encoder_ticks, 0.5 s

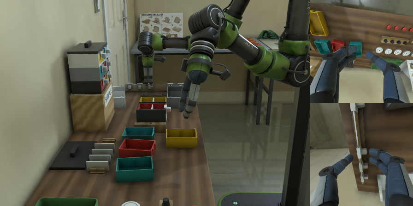R joints 5 18 74 -48 -87 -95, 572 -366 63, 0 -14 -99, 0 99 -14, 36, tips 0 -27 145, 12 26 147, -12 26 147. L joints 26 -6 130 -30 -93 -120, 410 425 216, 25 0 -97, -2 100 -1, 21, tips 0 19 145, 12 -19 147, -12 -19 147. Torso joints 667. Base. Camera 438 1246 542, 6 -93 -35, -100 -6 -3
2107,2249,2890,1504,1056,968,36,0,-27,145,12,26,147,-12,26,147,2342,1984,3526,1705,986,686,21,0,19,145,12,-19,147,-12,-19,147,667,0,0,2048

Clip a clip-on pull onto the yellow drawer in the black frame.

2110,2249,2852,1502,1086,998,37,0,-27,146,12,26,147,-12,26,147,2342,1984,3526,1705,986,686,21,0,19,145,12,-19,147,-12,-19,147,667,0,0,2048
